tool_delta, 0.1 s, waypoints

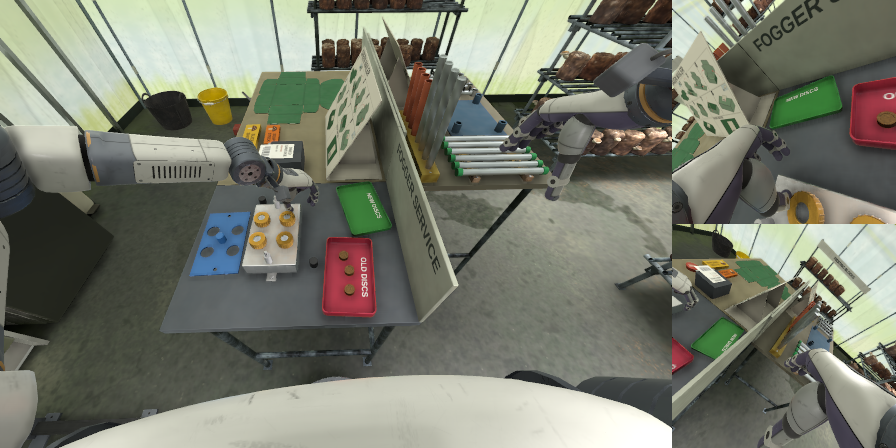R 307 245 306, 0 100 0, -10 0 99, 96, tips 15 -12 123, 21 106 124, 4 106 125, -13 107 122, -28 104 102. L -93 492 444, 0 100 0, -75 0 -66, 44, tips 2 -18 122, 23 -77 125, 6 -77 125, -10 -40 66, -21 -39 60. Base. Head -6 52. Camera 555, 0 79 61, 100 0 0

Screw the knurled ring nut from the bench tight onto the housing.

R500499500500500500500 L519503502500500499497t512496501i501500500m500500500r500500500l500500500 B500500500 E502500
